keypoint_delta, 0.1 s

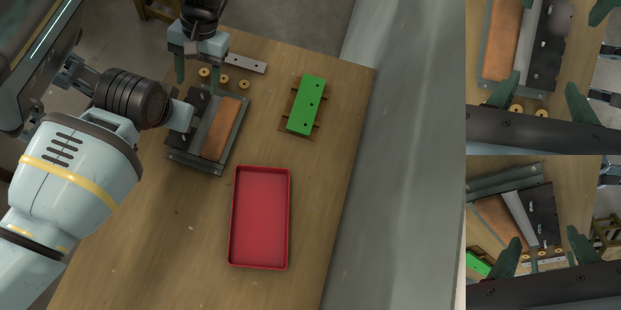R -111 567 290, 13 93 35, -94 1 34, 66. L -78 586 382, -12 94 -32, -94 -1 34, 66. Base. Camera 663, 0 94 34, 100 0 0

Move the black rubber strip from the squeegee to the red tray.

R499517499501500500501500500 L500502499500500500500500501 B500500500
